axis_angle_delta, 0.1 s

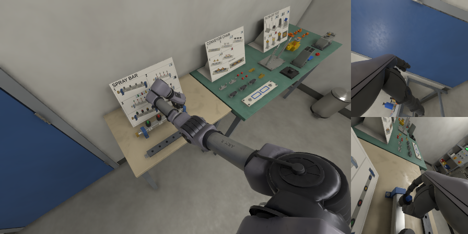R 530 -522 941, 0 0 -100, -68 -73 0, 14, tips 15 26 124, 22 66 125, 5 45 63, -12 43 56, -28 40 51. L 502 376 929, 42 55 -72, -89 9 -45, 96, tips 15 12 123, 26 -105 124, 5 -106 125, -16 -106 122, -40 -102 103. Base. Head -53 56. Camera 203 -56 1655, 34 -44 -83, -80 -60 0

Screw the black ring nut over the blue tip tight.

right position: 0.0 -0.2 0.1; rotation: 0.00 0.00 1.00 14.5; gripper: 1.5; thumb: 0.0 0.0 0.0; index: 0.0 0.1 0.0; middle: 0.0 0.0 0.0; ring: 0.0 0.0 0.0; little: 0.0 0.0 0.0
left position: 0.0 0.0 0.0
base: 0.0 0.0 0.0
